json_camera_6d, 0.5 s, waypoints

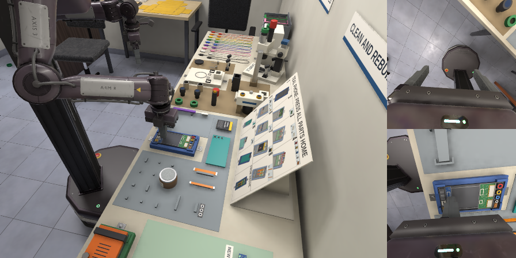R -117 22 883, -2 74 68, 97 18 -17, 0. L -276 -354 1100, -2 74 68, 31 65 -70, 110. Base. Camera 652, 2 -74 -68
{"right": {"position": [-0.117, 0.022, 0.883], "rotation": [0.244, -0.651, 0.719, 0.970, 0.181, -0.166], "gripper": 0.000}, "left": {"position": [-0.276, -0.354, 1.100], "rotation": [0.952, -0.190, 0.240, 0.305, 0.649, -0.697], "gripper": 0.110}, "base": [0.000, 0.000, 0.000]}

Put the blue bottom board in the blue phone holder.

{"right": {"position": [-0.084, 0.004, 0.881], "rotation": [0.438, -0.600, 0.669, 0.899, 0.314, -0.307], "gripper": 0.040}, "left": {"position": [-0.275, -0.354, 1.100], "rotation": [0.952, -0.191, 0.240, 0.305, 0.648, -0.698], "gripper": 0.110}, "base": [0.000, 0.000, 0.000]}
